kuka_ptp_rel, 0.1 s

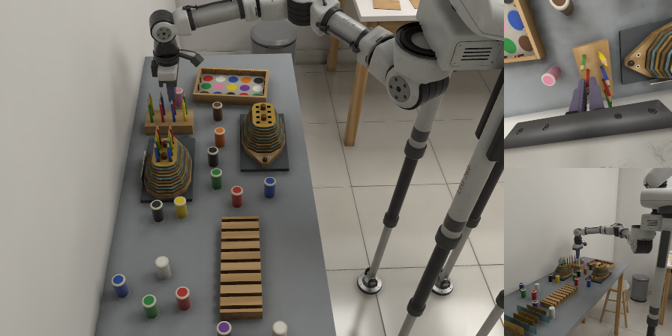R joints 58 96 -101 68 100 -82 9, 817 -266 102, 0 0 -100, 0 100 0, 6. Torso joints 656. Base. Camera 642 919 1032, -3 -69 -72, -100 4 0

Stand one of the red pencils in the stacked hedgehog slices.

PTP_REL {A1 -0.01, A2 0.96, A3 1.15, A4 -0.29, A5 0.47, A6 -1.50, A7 -0.16}
GRIP(6.8)
